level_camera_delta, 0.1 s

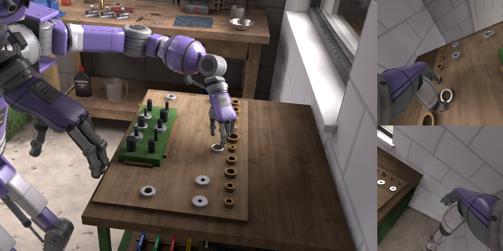R -178 365 498, 0 100 0, 97 0 -22, 96, tips 15 -12 123, 21 106 124, 4 106 125, -13 107 122. L 118 632 986, 0 100 0, -38 0 93, 33, tips 15 -14 124, 15 -80 125, 7 -43 74, -10 -40 66. Base. Camera 690, 2 51 86, 100 -4 0

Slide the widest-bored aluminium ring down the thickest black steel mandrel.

L500507500500500500499t500498500i500501500m500500500r500500499
